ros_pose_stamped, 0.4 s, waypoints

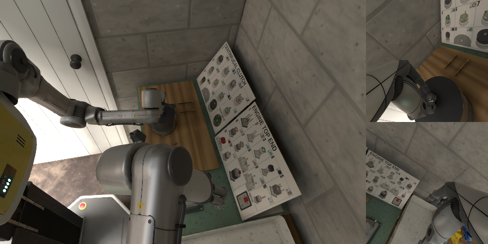R 553 -97 502, 0 0 -100, 100 0 0, 104, tips 9 -10 133, 25 112 135, 7 113 135, -11 113 131. L 475 447 142, 0 0 -100, -14 -99 0, 11, tips 15 -31 134, 16 -70 136, 7 -47 80, -11 -43 71. Base. Camera 511 -262 1041, 6 57 -82, 100 -7 2
right_pose: {position: {x: 0.5530, y: -0.0969, z: 0.5018}, orientation: {x: 0.707, y: 0.707, z: -0.001, w: 0.000}}
right_gripper: {position: 0.1037}
right_thumb: {thumb_x: 0.0088, thumb_y: -0.0100, thumb_z: 0.1331}
right_index: {index_x: 0.0249, index_y: 0.1122, index_z: 0.1349}
right_middle: {middle_x: 0.0065, middle_y: 0.1127, middle_z: 0.1353}
right_ring: {ring_x: -0.0114, ring_y: 0.1131, ring_z: 0.1313}
left_pose: {position: {x: 0.4750, y: 0.4467, z: 0.1419}, orientation: {x: 0.997, y: -0.071, z: -0.001, w: 0.001}}
left_gripper: {position: 0.0107}
left_thumb: {thumb_x: 0.0154, thumb_y: -0.0314, thumb_z: 0.1343}
left_index: {index_x: 0.0165, index_y: -0.0699, index_z: 0.1358}
left_middle: {middle_x: 0.0070, middle_y: -0.0468, middle_z: 0.0797}
left_ring: {ring_x: -0.0108, ring_y: -0.0430, ring_z: 0.0715}
base: {forward: 0.0000, left: 0.0000, turn_left: 0.000}

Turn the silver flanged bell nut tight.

right_pose: {position: {x: 0.5536, y: -0.0973, z: 0.5015}, orientation: {x: 0.707, y: 0.707, z: -0.001, w: 0.000}}
left_pose: {position: {x: 0.4765, y: 0.4467, z: 0.1419}, orientation: {x: 0.996, y: -0.084, z: -0.002, w: 0.001}}
left_gripper: {position: 0.0024}
left_thumb: {thumb_x: 0.0164, thumb_y: -0.0364, thumb_z: 0.1343}
left_index: {index_x: 0.0175, index_y: -0.0624, index_z: 0.1359}
left_middle: {middle_x: 0.0069, middle_y: -0.0468, middle_z: 0.0794}
left_ring: {ring_x: -0.0108, ring_y: -0.0430, ring_z: 0.0707}
